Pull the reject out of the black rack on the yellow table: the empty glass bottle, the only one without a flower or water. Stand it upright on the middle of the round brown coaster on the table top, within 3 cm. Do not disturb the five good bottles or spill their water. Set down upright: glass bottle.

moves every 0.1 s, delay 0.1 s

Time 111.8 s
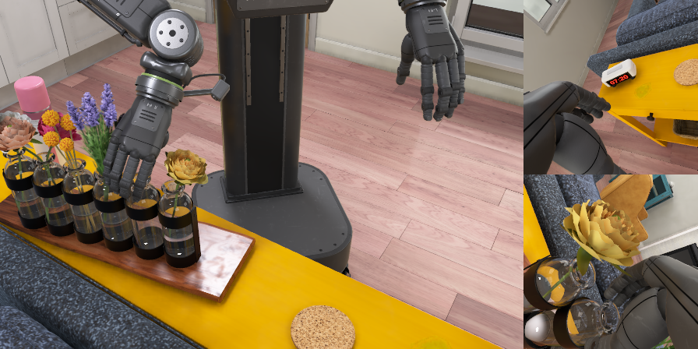C539 R457615391470596500485495401044t512511605i518567605m503567605r490568602l477569592e416540452 L553590407500600500480500598081t513510603i518411604m503410605r489410602l476412586e607534479

Rt500504500i500497500m500498500r500497500l500496500
Rt500506500i500495500m500496500r500495500l500494500
Ri500495500m500496500r500495500
Rt500505500i500495500m500496500r500495500l500494500
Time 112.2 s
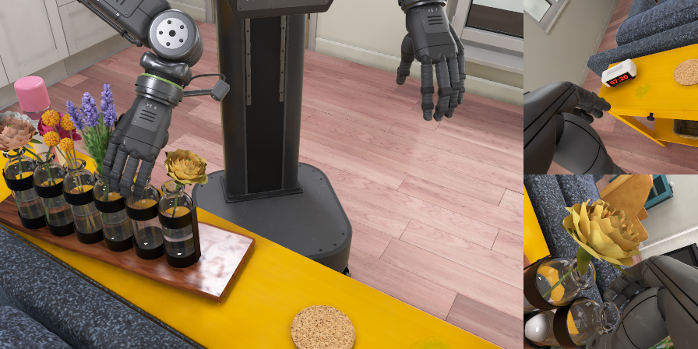C539 R457615391470596500485495401035t512516605i518563605m503564605r490564602l476564592e416540452 L553590407500600500480500598081t513510603i518411604m503410605r489410602l476412586e607534479

Rt500505500i500495500m500496500r500495500l500494500
Ri500495500m500496500r500495500l500494500
Rt500505500i500495500m500496500r500495500l501495500
Rt500505500i500495500m500496501r500494500l501495500
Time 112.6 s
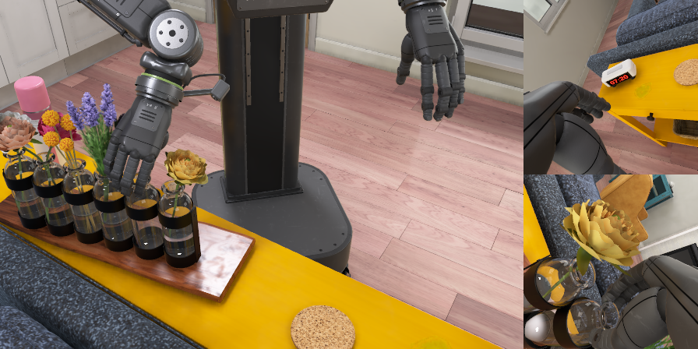C539 R457615391470596500485495401026t512520605i518557605m503559605r490558602l477557592e416540452 L553590407500600500480500598081t513510603i518411604m503410605r489410602l476412586e607534479

Rt500505500i500495500m500496501r500494500l500495500
Rt500500499i500495500m500501500r500494500l500495500
Rt500505499i500498499m500499499r500497500l500498500
Rt501510497i500497498m500498498
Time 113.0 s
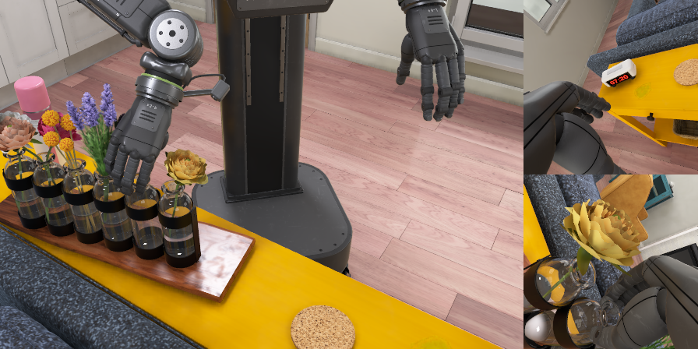C539 R457615391470596500485495401022t512521605i518554606m503558605r490551602l477552592e416540452 L553590407500600500480500598081t513510603i518411604m503410605r489410602l476412586e607534479

R501497501t501514496i500496498m500497499l500501500
R501492501t501512497i500495499m500497499
R501485501t500509498i499493499m500496499r500499500
R500477501
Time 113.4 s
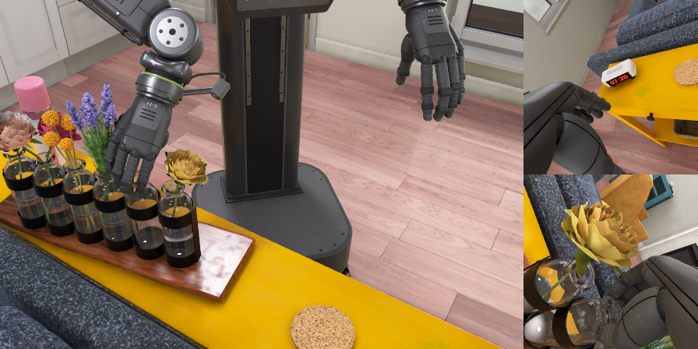C539 R457613391470596500485495401016t514527604i518553605m503557605r489552603l477553592e416539452 L553590407500600500480500598081t513510603i518411604m503410605r489410602l476412586e607534479

R500472501m500496499r500498499l500499500e499486507
R500468501t499507498i500496499r500497499
R500466501t498504499i500499499m500498499
R500466501t498505498i500499499m500498499r501495498
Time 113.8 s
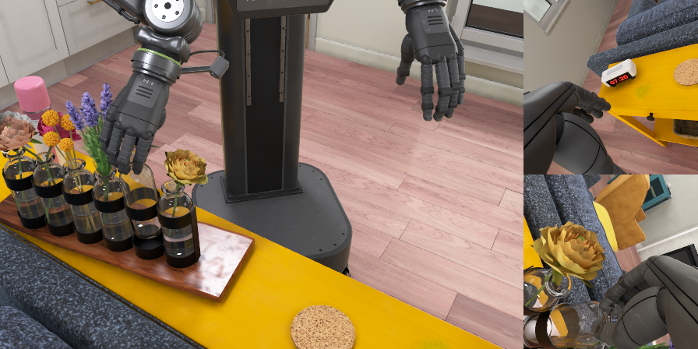C539 R457604391471596500485495401014t514527604i517551605m503556605r489552603l477552592e415534455 L553590407500600500480500598081t513510603i518411604m503410605r489410602l476412586e607534479

R500467501t498507498i500498499
R500467501m500497499
R500468501t497508498
R501471501
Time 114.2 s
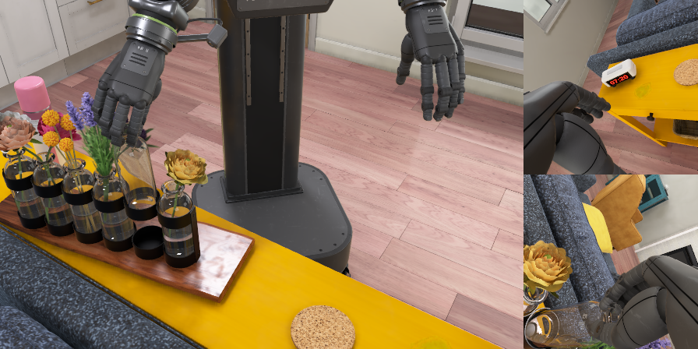C539 R457592390471596500485495401014t514527604i518551604m503555605r489552603l477552592e414531458 L553590407500600500480500598081t513510603i518411604m503410605r489410602l476412586e607534479

R501476501
R501484501
Rt497507498
hold
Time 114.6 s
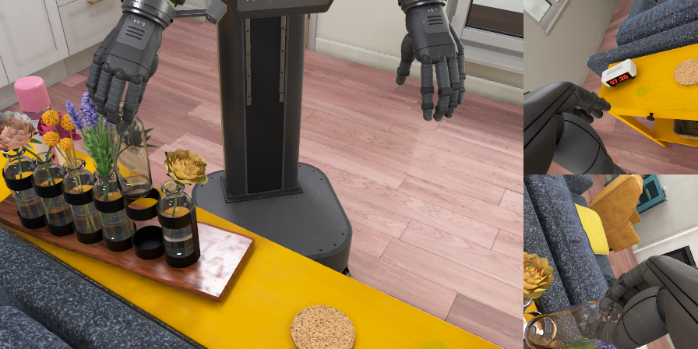C539 R457586390470596500485495401014t514527604i518550604m503556605r489552603l477552592e414529459 L553590407500600500480500598081t513510603i518411604m503410605r489410602l476412586e607534479

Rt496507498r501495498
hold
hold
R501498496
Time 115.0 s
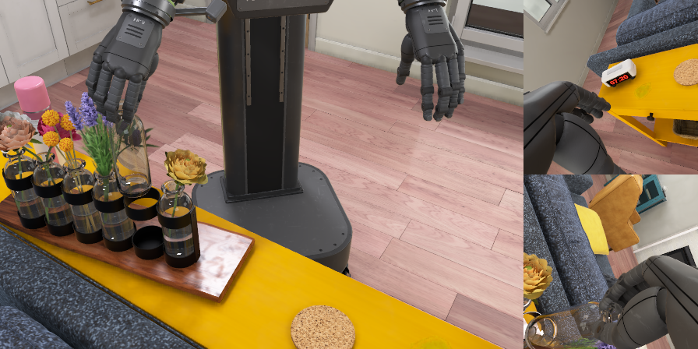C539 R457586390470596500485495401014t513527604i518550604m503555605r489552602l477552592e414529459 L553590407500600500480500598081t513510603i518411604m503410605r489410602l476412586e607534479

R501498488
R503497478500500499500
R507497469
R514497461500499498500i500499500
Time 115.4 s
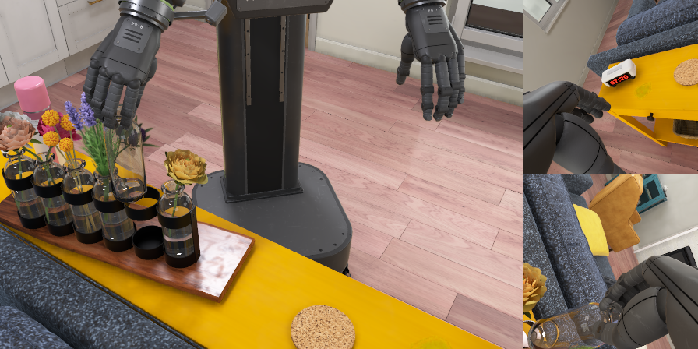C539 R458586384471596500485496401014t513527604i518550604m503555605r489552602l477552592e417529456 L553590407500600500480500598081t513510603i518411604m503410605r489410602l476412586e607534479

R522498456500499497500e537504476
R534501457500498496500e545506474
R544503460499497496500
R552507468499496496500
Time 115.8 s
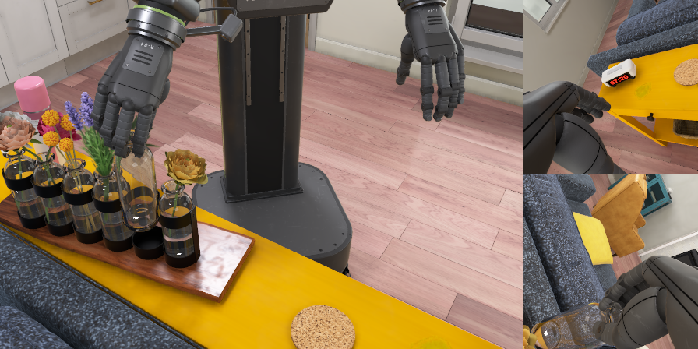C539 R467586369475597501486497401014t512527604i518550604m503555605r489552602l477552592e431531447 L553591407500600500480500598081t513510603i518411604m503410605r489410602l476412586e607534479

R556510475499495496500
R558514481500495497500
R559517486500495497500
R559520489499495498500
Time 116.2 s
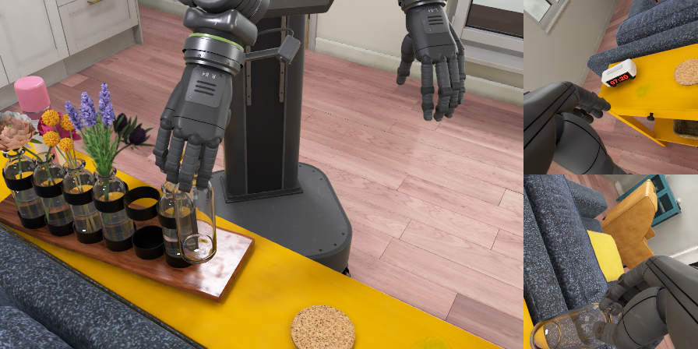C539 R487591360478598500491498400014t512527604i518550604m503555605r489552602l477552592e448537440 L553590407500600500480500598081t513510603i518411604m503410605r489410602l476412586e607534479

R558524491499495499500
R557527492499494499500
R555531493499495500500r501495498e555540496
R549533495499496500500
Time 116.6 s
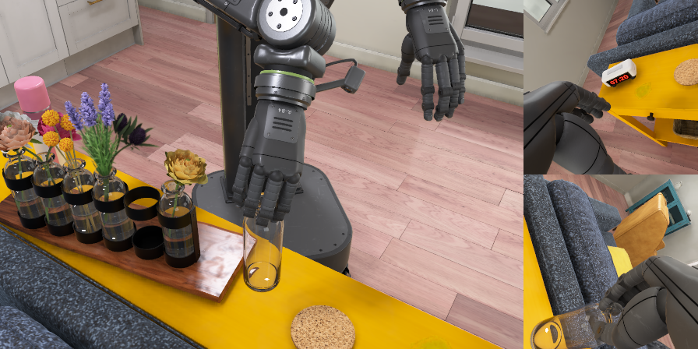C539 R506600356479598499497498400014t512527604i518550604m503555605r489551602l477552592e466547437 L553590407500600500480500598081t513510603i518411604m503410605r489410602l476412586e607534479

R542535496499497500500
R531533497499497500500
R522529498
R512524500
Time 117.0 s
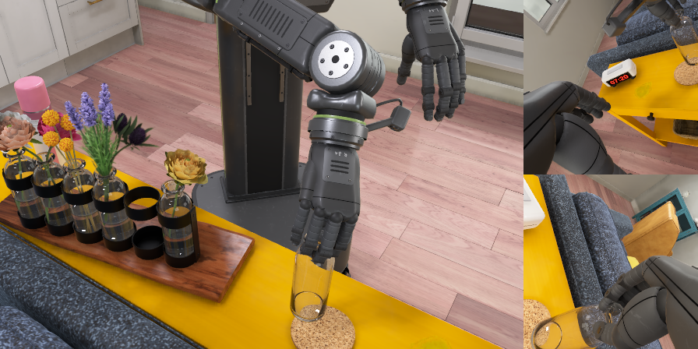C539 R519612354479598498501498400014t512527604i518550604m503555605r489551602l477552592e482560439 L553591407500600500480500598081t513510603i518411604m503410605r489410602l476412586e607534479

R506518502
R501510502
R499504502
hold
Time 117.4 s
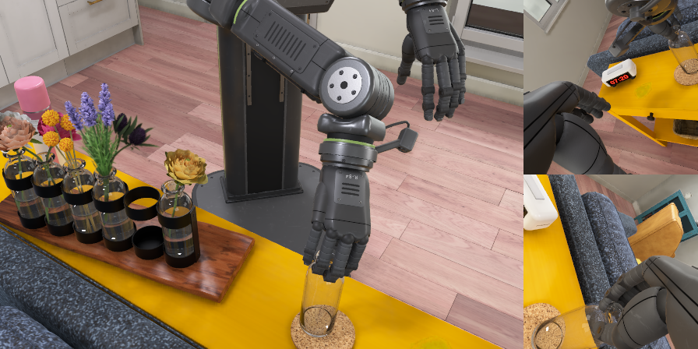C539 R521617354479598497501498400014t512527604i518550604m503555605r489551602l477552592e486565441 L553591408500600500480500598081t513510603i518411604m503410605r489410602l476412586e607534479

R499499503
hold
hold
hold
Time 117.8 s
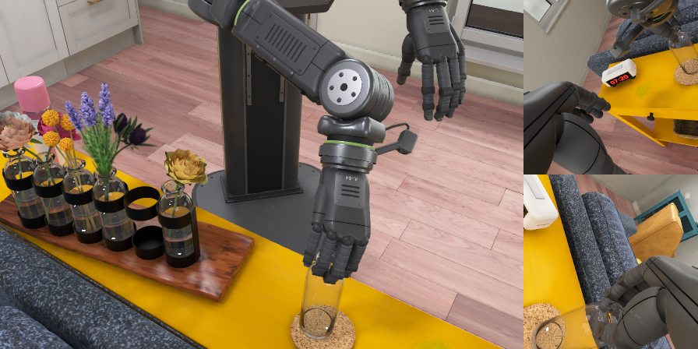C539 R521617354479598497501498400014t512527604i518550604m503555605r489551602l477552592e486565441 L553591408500600500480500598081t513510603i518411604m503410605r489410602l476412586e607534479

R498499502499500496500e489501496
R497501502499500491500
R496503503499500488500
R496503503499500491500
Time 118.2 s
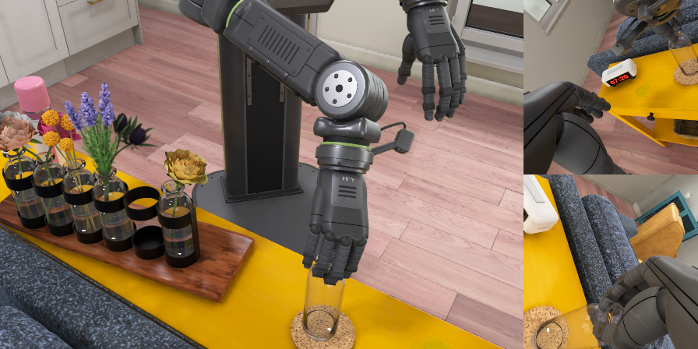C539 R521618354487599496501496400014t512527604i518550604m503555605r489551602l477552592e479564438 L553591407500600500480500598081t513510603i518411604m503410605r489410602l476412586e607534479

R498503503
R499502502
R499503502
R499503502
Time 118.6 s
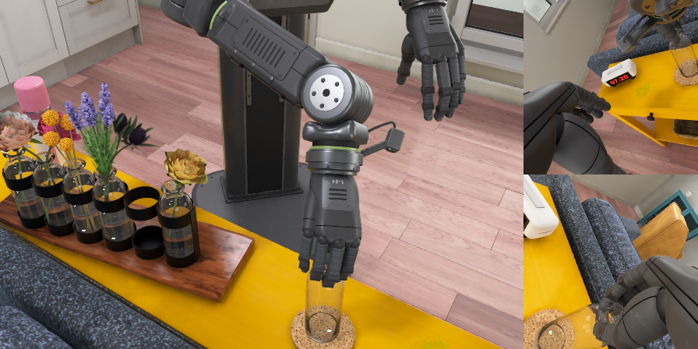C539 R521619354491599496501496400014t512527604i518550604m503555605r489551602l477552592e476563437 L553590408500600500480500598081t513510603i518411604m503410605r489410602l476412586e607534479

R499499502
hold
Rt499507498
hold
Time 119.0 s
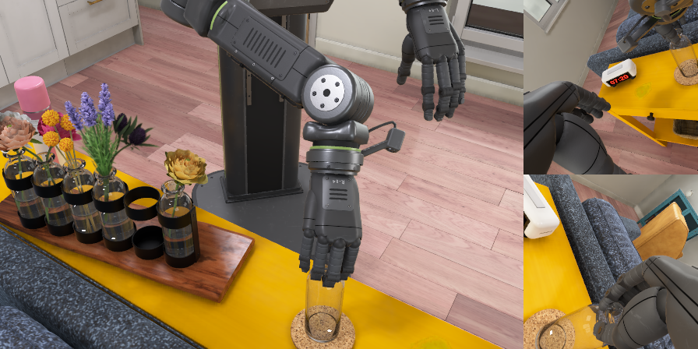C539 R521619354491599496501496400014t512527604i518550604m503555605r489551602l477552592e476563437 L553591407500600500480500598081t513510603i518411604m503410605r489410602l476412586e607534479

hold
hold
Rt499505499r501497499
Rt500502500i500499500m500499500r500499500
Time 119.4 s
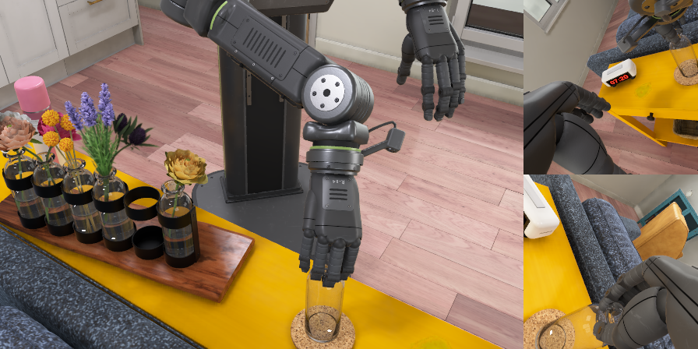C539 R521619354491599496501496400014t512527604i518550604m503555605r490551602l477552592e476563437 L553590408500600500480500598081t513510603i518411604m503410605r489410602l476412586e607534479

Rt500499500i500501500m500501500r500501500
Rt500499500i500502500m500502500r500501500l500502500
Rt500498500i500503500m500502500r500502500l500503500
Rt500498500i500503500m500503500r500502500l500504500
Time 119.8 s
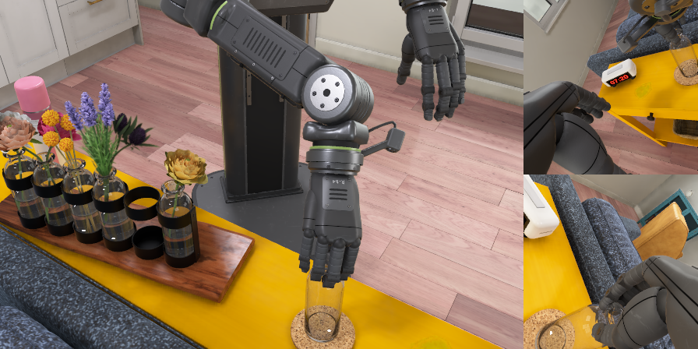C539 R521619354491599496501496400017t512525604i518552604m503557605r489553602l477553592e476563437 L553590408500600500480500598081t513510603i518411604m503410605r489410602l476412586e607534479

Rt500494500i500507500m500506500r500507500l500507500
Rt500487500i500513501m500511500r500510500l501512500
Rt500484500i500517501m500514500r500515500l500516500
Rm500510500r500512500l501512500
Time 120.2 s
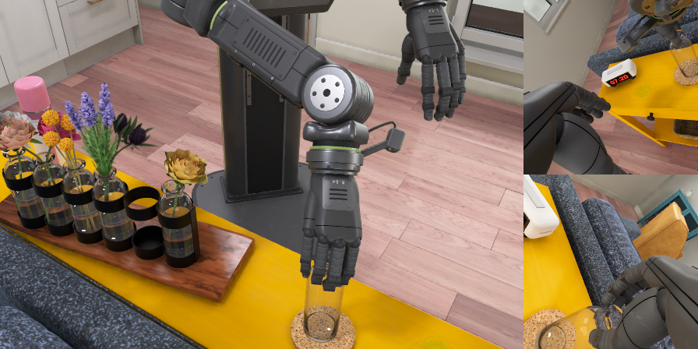C539 R521619354491599496501496400040t512514604i518564605m503568605r489563602l477566592e476563437 L553590408500600500480500598081t513510603i518411604m503410605r489410602l476412586e607534479

Ri500508500m500505500r500510500
hold
Rl500502500
hold
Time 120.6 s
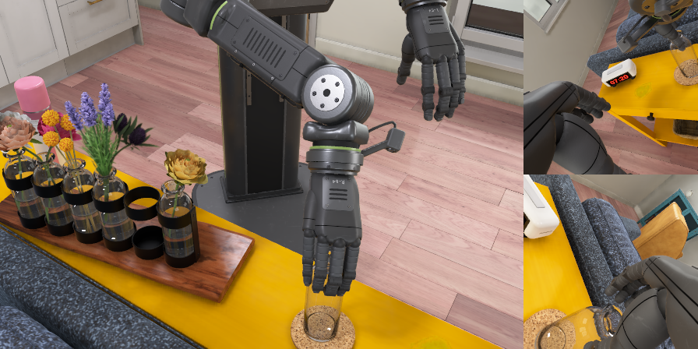C539 R521619354491599496501496400053t512507604i518572605m503572605r489573602l477572592e476563437 L553590408500600500480500598081t513510603i518411604m503410605r489410602l476412586e607534479

R499498502
R499493502l500501500
R499486502
R498476503
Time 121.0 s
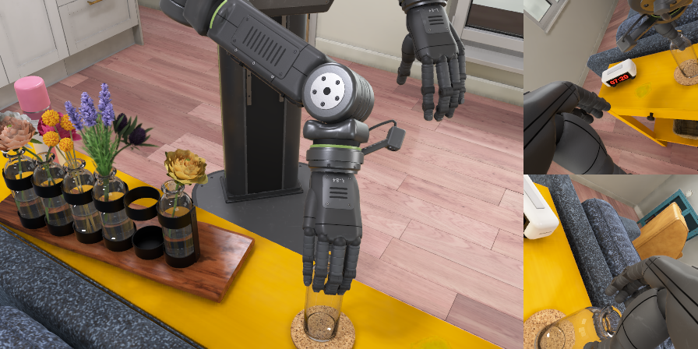C539 R521617354491599496501496400053t512507604i518572605m503572605r489573602l477574592e476562437 L553591408500600500480500598081t513510603i518411604m503410605r489410602l476412586e607534479

R498467506
R499463517
R499464529
R498470538
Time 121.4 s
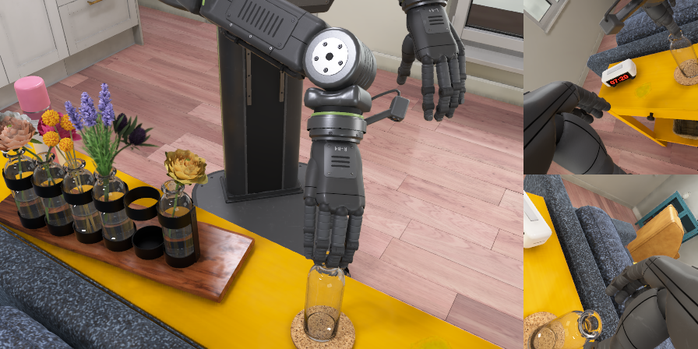C539 R521606358491599496501496400053t512507604i518572605m503572605r489573602l477574592e469553437 L553591408500600500480500598081t513510603i518411604m503410605r489410602l476412586e607534479

R497476540
R498484535
R499490526
R499495515
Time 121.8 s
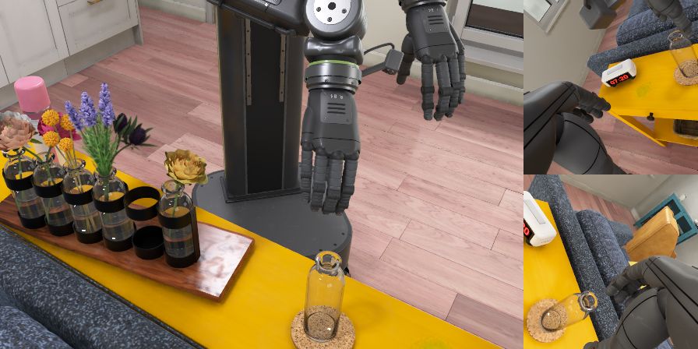C539 R520600370491599495501495400053t512507604i518572605m503572605r489573602l477574592e460545437 L553590408500600500480500598081t513510603i518411604m503410605r489410602l476412586e607534479

hold
hold
hold
hold
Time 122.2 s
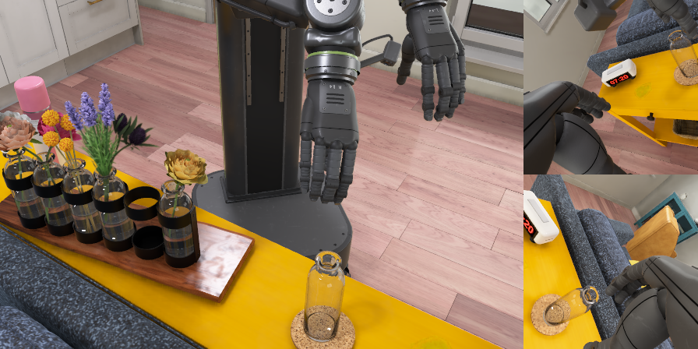C539 R520599372491599496501496400053t512507604i518572605m503572605r489573602l477574592e460544437 L553591407500600500480500598081t513510603i518411604m503410605r489410602l476412586e607534479

hold
hold
hold
hold
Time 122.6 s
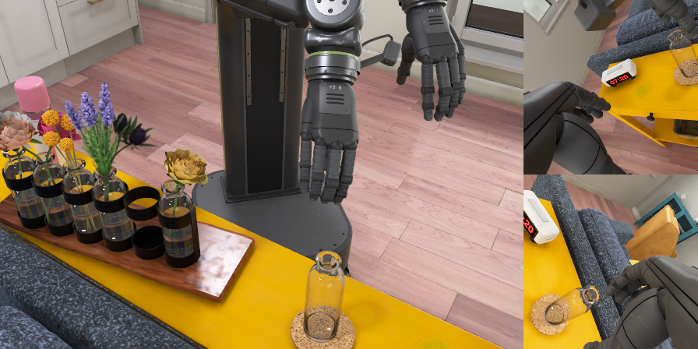C539 R520599372491599496501496400053t512507604i518572605m503572605r489573602l477574592e460544437 L553590408500600500480500598081t513510603i518411604m503410605r489410602l476412586e607534479

hold
R500499502
hold
hold
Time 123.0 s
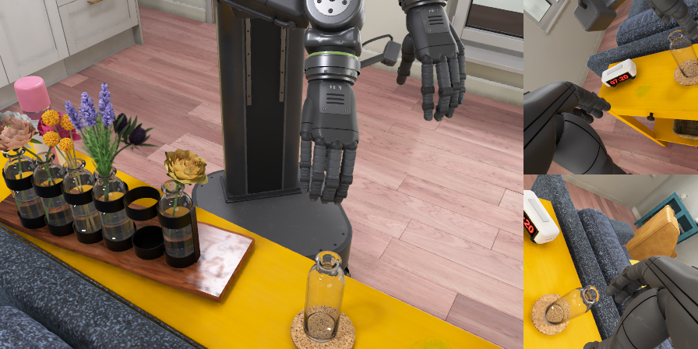C539 R520599372491599496501496400053t512507604i518572605m503572605r489573602l477574592e460544437 L553590408500600500480500598081t513510603i518411604m503410605r489410602l476412586e607534479

hold
hold
hold
hold
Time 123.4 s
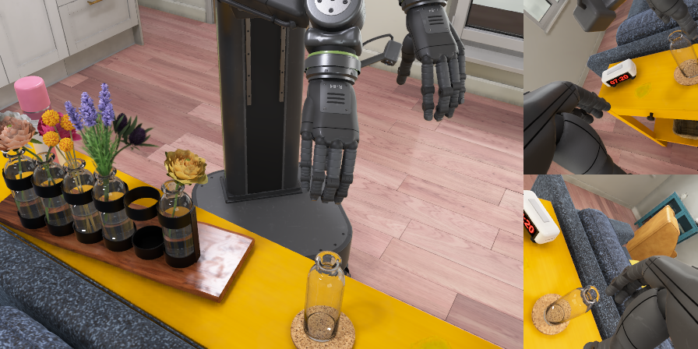C539 R520599372491599496501496400053t512507604i518572605m503572605r489573602l477574592e460544437 L553590408500600500480500598081t513510603i518411604m503410605r489410602l476412586e607534479

hold
hold
hold
hold
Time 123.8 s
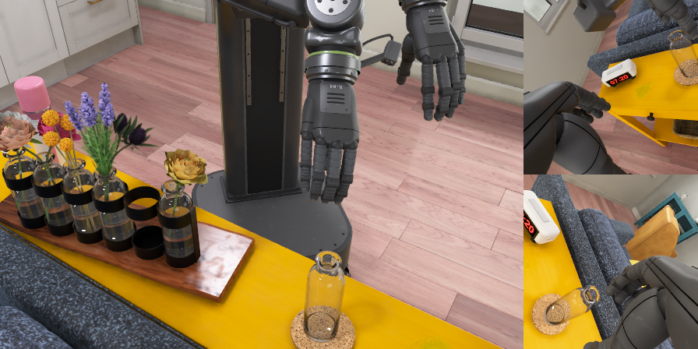C539 R520599372491599496501496400053t512507604i518572605m503572605r489573602l477574592e460544437 L553590408500600500480500598081t513510603i518411604m503410605r489410602l476412586e607534479

done
